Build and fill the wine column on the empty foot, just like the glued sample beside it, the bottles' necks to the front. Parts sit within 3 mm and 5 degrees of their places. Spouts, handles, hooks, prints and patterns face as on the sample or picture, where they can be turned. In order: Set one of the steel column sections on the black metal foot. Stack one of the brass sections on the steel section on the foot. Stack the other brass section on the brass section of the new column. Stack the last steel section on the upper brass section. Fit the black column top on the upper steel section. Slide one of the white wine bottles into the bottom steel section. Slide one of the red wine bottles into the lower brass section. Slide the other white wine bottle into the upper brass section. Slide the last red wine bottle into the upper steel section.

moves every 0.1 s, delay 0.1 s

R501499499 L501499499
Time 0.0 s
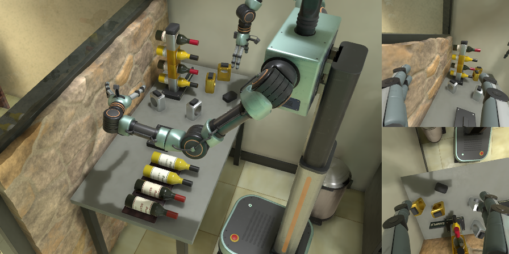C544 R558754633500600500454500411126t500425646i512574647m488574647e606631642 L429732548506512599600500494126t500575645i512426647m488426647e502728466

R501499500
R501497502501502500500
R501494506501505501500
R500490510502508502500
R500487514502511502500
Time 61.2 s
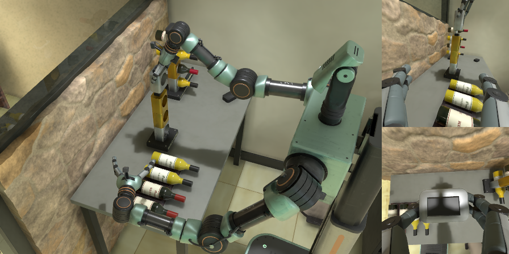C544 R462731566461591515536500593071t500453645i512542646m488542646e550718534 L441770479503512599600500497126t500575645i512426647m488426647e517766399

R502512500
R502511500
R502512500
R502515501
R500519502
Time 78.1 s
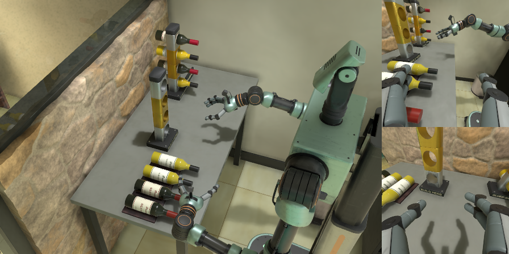C544 R518791575410543506503491600074t500454645i512545646m488545646e647775548 L504795472525519595597499475126t500575645i512426647m488426647e559784379

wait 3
R501499500
hold
L501499499
hold
L501499499
hold
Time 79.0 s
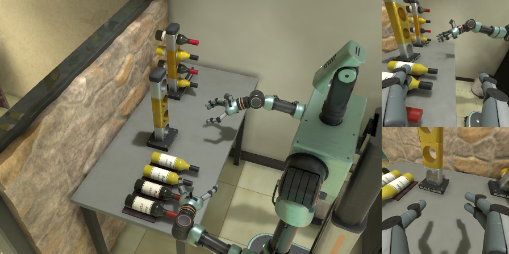C544 R518794576409542506503491600074t500454645i512545646m488545646e647775548 L504795472525519595597499475126t500575645i512426647m488426647e559784379

L501499499
hold
B501504498
B502512495
B504521492
B505530488
B507538485
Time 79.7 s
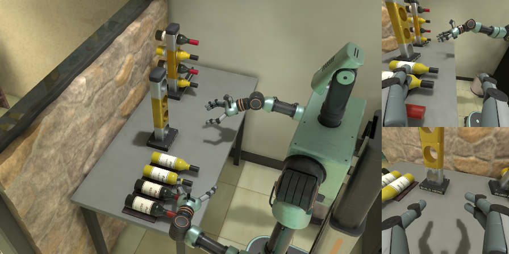C544 R517794572410542508505491599074t500454645i512545646m488545646e645775541 L500795469527519594596499473126t500575645i512426647m488426647e554784374

B508546481
B510553479
B511558476
B512563474
B513568472
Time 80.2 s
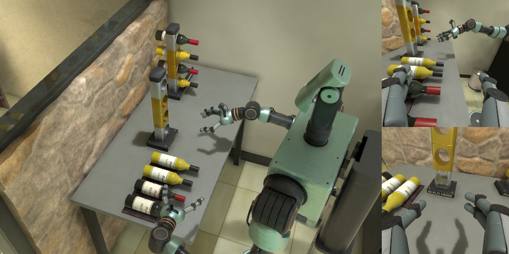C544 R510794557410542515513491599074t500454645i512545646m488545646e635775516 L485795455534519592594499465126t500575645i512426647m488426647e531784357

B513569472
B514573471
B514574470
B515573470
B514571471
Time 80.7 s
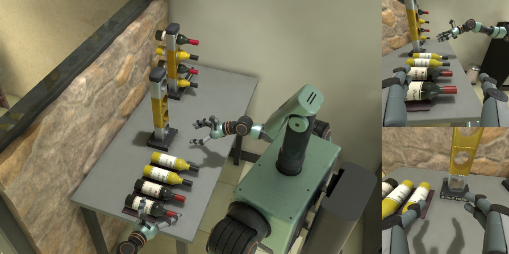C544 R498794538413542525523490597074t500454645i512545646m488545646e619775485 L463795439544519588590499456126t500575645i512426647m488426647e499784337

B514569472
B512566473
B512560475
B510554478
B509547481
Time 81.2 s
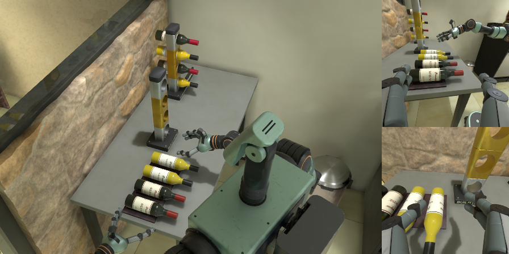C544 R486793522415542533532490594074t500454645i512545646m488545646e601775458 L442795427552519583585499448126t500575645i512426647m488426647e468784322

R502500501 B507541483
B506532486
B504525490
B503516494
hold
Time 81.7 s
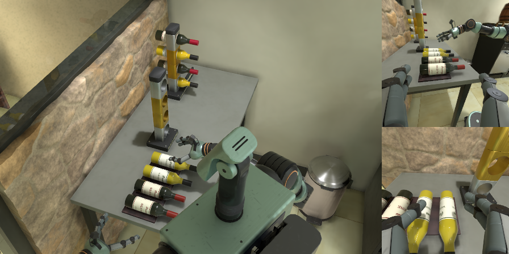C544 R480793515417542536536490593074t500454645i512545646m488545646e592775445 L431795422555519581583499444126t500575645i512426647m488426647e453784316

hold
hold
hold
hold
hold
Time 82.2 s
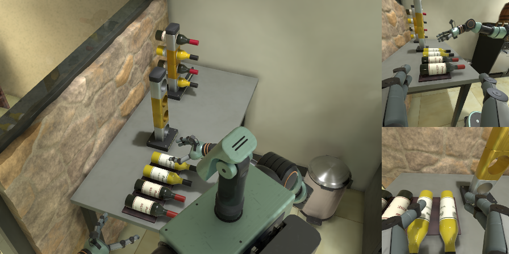C544 R480794515417542536536491593074t500454645i512545646m488545646e592775445 L432795422555519581583499444126t500575645i512426647m488426647e453784316

hold
hold
hold
R508505498t500501500i500499500m500499500
R515512497t500510500i500492500m500492500
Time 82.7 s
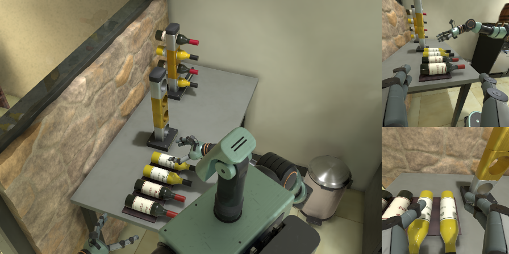C544 R481794515417542536536491593074t500454645i512545646m488545646e593774445 L431795422555519581583499444126t500575645i512426647m488426647e453784316

R521525496501500501500t500503500i500496500m500496500
R522532497t500510500i500492500m500492500
R515526498501500501500t500499500i500499500m500500501
R506512500t500499500
R500503500i500502500m500502500
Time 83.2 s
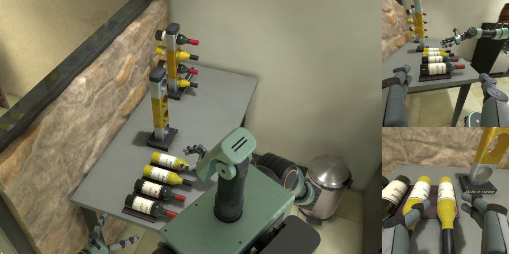C544 R489806514416540537536490593061t500460645i512538646m488539647e598773442 L432795422555519581583499444126t500575645i512426647m488426647e453784316

hold
R500499499
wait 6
R499499499
hold
hold
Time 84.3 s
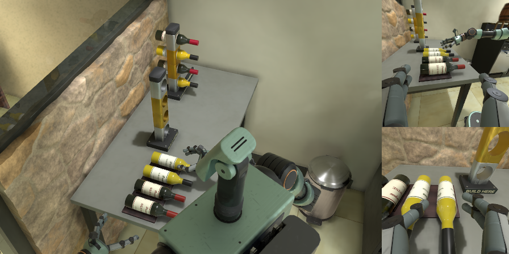C544 R488806514416540537536490593064t500459645i512540646m488540646e598773441 L431795422555519581583499444126t500575645i512426647m488426647e453784316

hold
R498507502
R495516505501499500500
R491524508
R487527508t500504500i500496500m500496500
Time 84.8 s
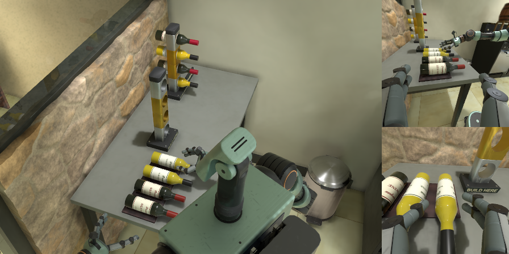C544 R486812516416540536535489593064t500459645i512540646m488540646e592777440 L431795422555519581583499444126t500575645i512426647m488426647e453784316

R487524506t500505500i500495500m500495500
R491516503t500505500i500495500m500495500
R496508501t500505500i500495500m500495500
Rt500505500i500495500m500495500
Rt500505500i500500501m500495500
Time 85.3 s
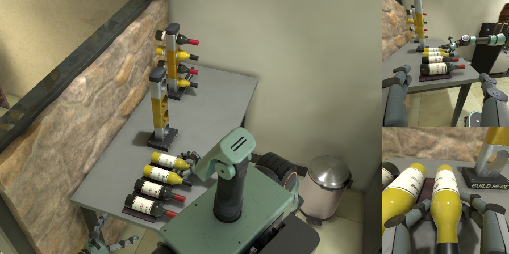C544 R482820518416540536535489593051t500466645i512534647m488533647e583781439 L431795422555519581583499444126t500575645i512426647m488426647e453784316

Rt500505500i500501500m500495500
Rt500499500m500495500
Rm500499500
Rt500512497i500489498m500491498
Rt500526492i500479496m500481495
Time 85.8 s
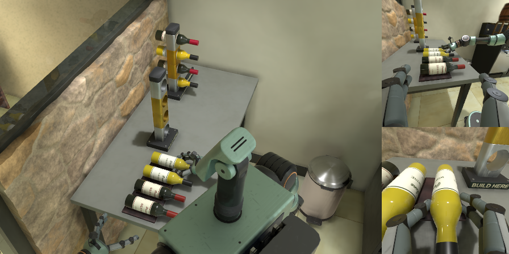C544 R482820518416540536535489593046t500468645i512534646m488529647e583781439 L431795422555519581583499444126t500575645i512426647m488426647e453784316

Rt500535486i500472492m500474491
hold
R500497499t500534486i500472492m500474491
R500490500t500533486
R501481500500500500500
R502473501
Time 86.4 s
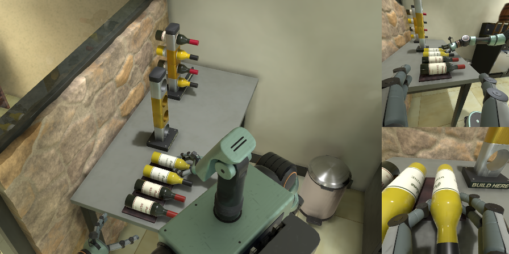C544 R482819518416541536535489593042t500471645i512532646m488528646e585780439 L431795422555519581583499444126t500575645i512426647m488426647e453784316

R505470502
R512472507501500502500
R520480514502500503500
R528488525502499504500
R531494531502499504500
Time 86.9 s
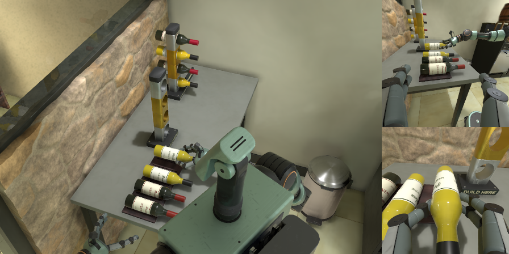C544 R488809523416540536535489593042t500471645i512532646m488528646e594773447 L431795422555519581583499444126t500575645i512426647m488426647e453784316

R523495525
R511495512
R502495501
hold
R499495497501501502500
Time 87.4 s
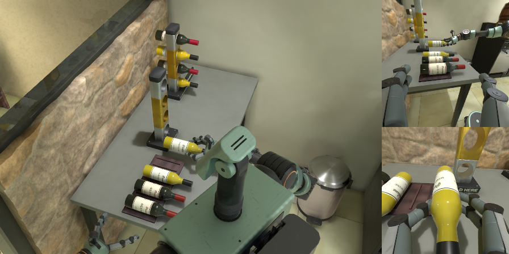C544 R496809532415538536534489593042t500471645i512532646m488528646e596769451 L431795422555519581583499444126t500575645i512426647m488426647e453784316

R500496498
R500496498501500502500
hold
R500495498501500502500
hold
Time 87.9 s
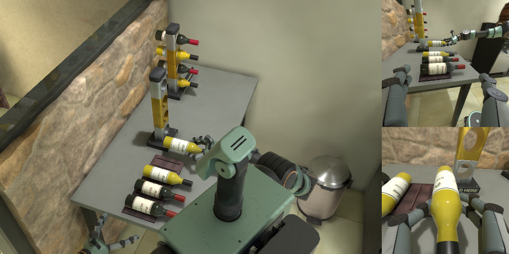C544 R496809532415538536535489593042t500471645i512532646m488528646e596769451 L431795422555519581583499444126t500575645i512426647m488426647e453784316

hold
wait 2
R499495497
hold
R499495496
R500495497
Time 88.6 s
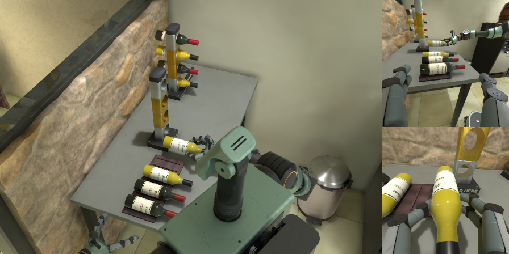C544 R496809532415537537535489593042t500471645i512532646m488528646e596770451 L431795422555519581583499444126t500575645i512426647m488426647e453784316

hold
hold
R502496507504500501500
R505496516508500499500
R508497527511500497500
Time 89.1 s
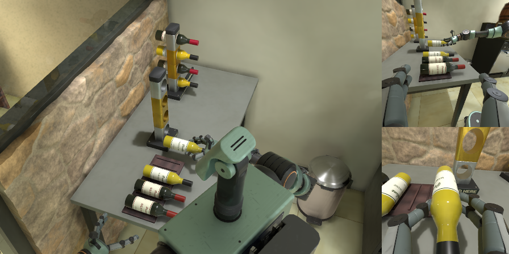C544 R496809535415537538535484592042t500471645i512532646m488528646e595770452 L431795422555519581583499444126t500575645i512426647m488426647e453784316

R510498533513500496500
R508497531512501497500
R504496525510501498500
R496496515507500499500
R489495509
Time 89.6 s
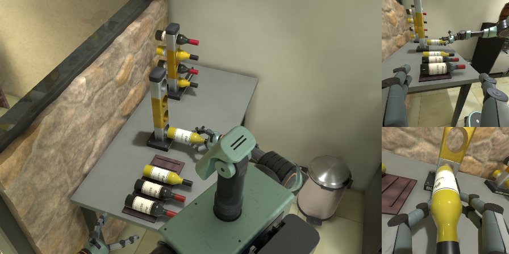C544 R499809550418535545533466588042t500471645i512532646m488528646e588770458 L432795423555519581583499444126t500575645i512426647m488426647e453784316

R486495505
R485495504
R479496505
R472495508
R466495511
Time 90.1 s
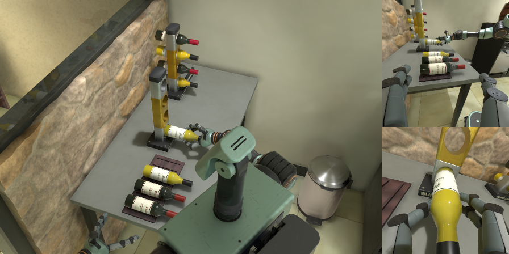C544 R489809554418535545533466588042t500471645i512532646m488528646e576773460 L432795422555519581583499444126t500575645i512426647m488426647e453784316

R464496512
R464496511501500500500
R471496508500501499500
R482496504500501499500
R492499501499500498500t500526491i500478494m500480494
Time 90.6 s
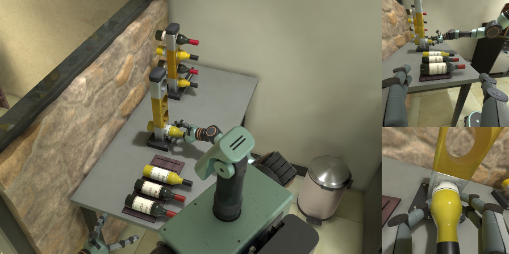C544 R473810560419536545533465588042t500471645i512532646m488528646e558772465 L431795422555519581583499444126t500575645i512426647m488426647e453784316

Rt500509498i500492499m500493499
Rt500499500i500501500m500501500
Rt500498500i500502500m500502500
Rt500498500i500503500m500503500
Rt500497500i500504500m500504500
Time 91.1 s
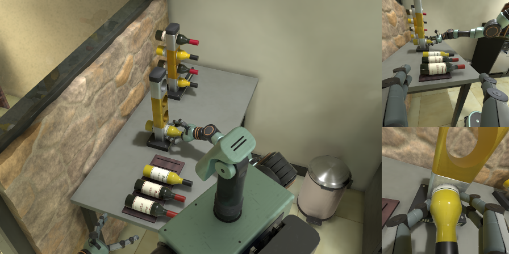C544 R473810560419538545532465588048t500468645i512535647m488530647e557771465 L431795422555519581583499444126t500575645i512426647m488426647e453784316

Rt500491500i500509500m500511500
R501499499i500510500m500511500
Rt500494500i500509500m500507500
Ri500501500m500502500
Ri500496500
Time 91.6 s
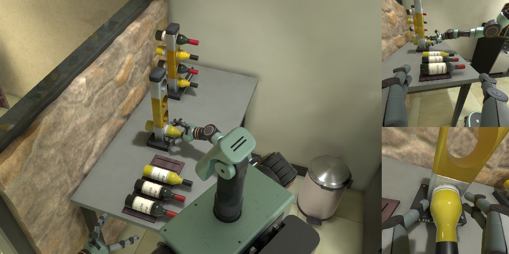C544 R473810560419538545532466588066t500459645i512545647m488540647e557771465 L431795422555519581583499444126t500575645i512426647m488426647e453784316

hold
R501499499
R506500497
R510501495
R510502495501500501500
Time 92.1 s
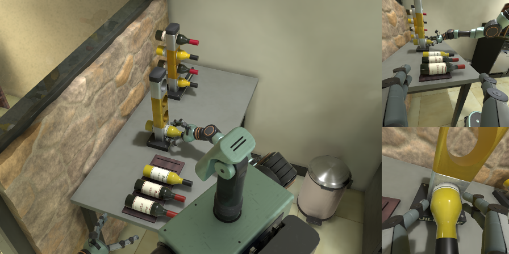C544 R475810559419538545532466588064t500459645i512540647m488540647e559772465 L431795422555519581583499444126t500575645i512426647m488426647e453784316

R507502497501500502500
R502503499501500502500
R497501500501500502500
R494499501
R494499502
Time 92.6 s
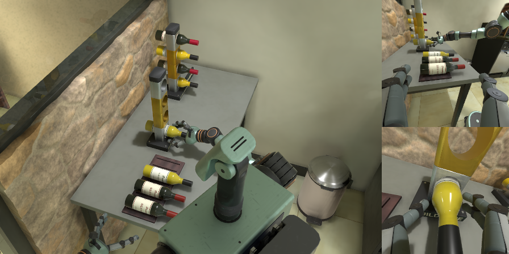C544 R475812559418535545533465588064t500459645i512540647m488540647e559772464 L431795422555519581583499444126t500575645i512426647m488426647e453784316

R494498502
R494498501
R496499500
hold
hold
